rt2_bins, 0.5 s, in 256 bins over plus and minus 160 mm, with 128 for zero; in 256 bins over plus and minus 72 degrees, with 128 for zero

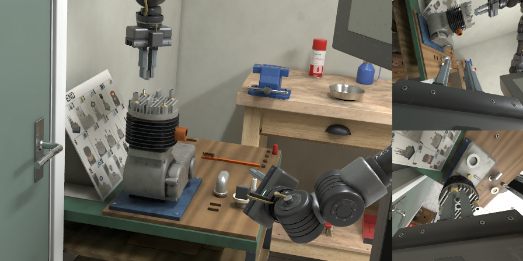R 636 -235 1153, 0 0 -100, -97 -24 0, 12. L 537 224 1031, 1 -100 -9, -53 -8 84, 30. Base. Camera 1110 1360 1542, -35 -89 -31, -94 34 8

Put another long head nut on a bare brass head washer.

0 133 136 125 128 128 146 255 128 128 128 128 128 128 186 128 128 128
